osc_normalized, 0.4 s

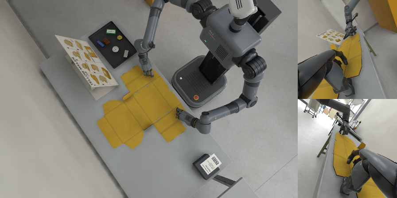R 478 -187 7, 10 25 -96, 35 90 27, 26, tips 18 17 107, 27 76 109, 6 44 75, -13 40 67. L 481 188 8, 12 -25 -96, -34 90 -28, 27, tips 17 -17 107, 27 -76 109, 6 -44 74, -13 -40 66. Base. Camera 792 248 1511, -13 -18 -97, -81 58 0

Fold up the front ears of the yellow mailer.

[-0.001, -0.001, -0.010, 0.000, 0.000, 0.000, 0.44, 0.000, 0.000, 0.000, 0.000, 0.000, 0.000, 0.000, 0.000, 0.000, 0.000, 0.000, 0.000, 0.000, 0.000, -0.012, 0.000, 0.000, 0.000, 0.43, 0.006, -0.001, 0.002, 0.000, 0.000, 0.000, 0.000, 0.000, 0.000, 0.000, 0.000, 0.000, 0.000, 0.000, 0.000]
